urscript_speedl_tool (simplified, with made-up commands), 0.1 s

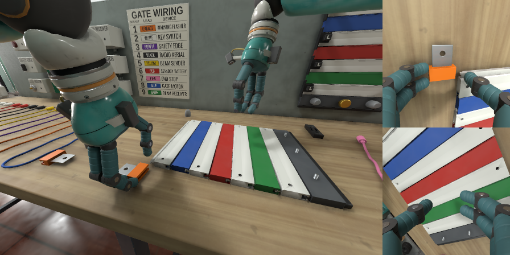R 131 90 335, -18 96 -19, 68 26 68, 38, tips 0 -28 146, 12 27 146, -12 27 146. L -103 168 210, 10 96 27, 30 -29 91, 48, tips 0 34 145, 12 -32 147, -12 -32 146. Base. Head 0 24. Camera 1056, 0 41 91, 100 0 0

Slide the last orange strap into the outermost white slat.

right: speedl(in_tool([0.000, 0.000, 0.000, 0.00, 0.00, 0.00]), a=5)
right: rq_move(179)
right: set_thumb([0.000, 0.000, 0.000])
right: set_index([0.000, 0.000, 0.000])
right: set_middle([0.000, 0.000, 0.000])
left: speedl(in_tool([0.001, 0.040, 0.013, 0.00, 0.00, 0.00]), a=5)
left: rq_move(157)
left: set_thumb([0.000, 0.000, 0.000])
left: set_index([0.000, 0.000, 0.000])
left: set_middle([0.000, 0.000, 0.000])
set_base([0.000, 0.000, 0.00])
set_head([0.00, 0.00])
